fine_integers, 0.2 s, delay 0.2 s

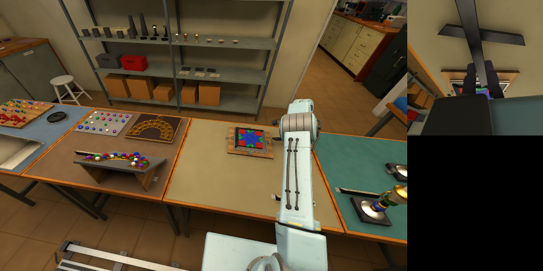R 727 -155 64, 0 5 -100, -97 -24 -1, 16. Base. Camera 20 198 703, 70 12 -71, 17 -99 0
72662,-15485,6352,-24429,19195,451,1649,0,0,0

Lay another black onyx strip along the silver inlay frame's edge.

72579,-13898,6406,-21254,22707,642,0,3,-22,1
